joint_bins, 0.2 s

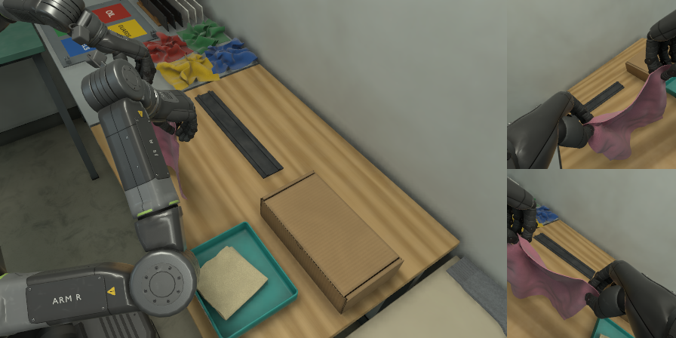R joints 92 28 -52 107 67 -102 63, 479 -58 278, -3 17 -98, 99 14 0, 0, tips 16 47 121, 21 57 125, 4 55 124, -13 52 122, -28 54 110. L joints 121 45 -89 109 87 -75 63, 479 117 278, -3 -17 -98, -99 14 0, 0, tips 10 -50 120, 18 -54 126, 4 -57 126, -13 -48 122, -27 -51 109. Torso joints 258. Base. Camera 298 -649 841, 36 55 -76, 84 -54 0

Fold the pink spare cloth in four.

128 128 128 128 128 128 128 0 128 128 128 128 128 128 128 128 128 128 128 128 128 128 128 128 128 128 128 128 128 128 0 128 128 128 128 128 128 128 128 128 128 128 128 128 128 128 128 128 128 128
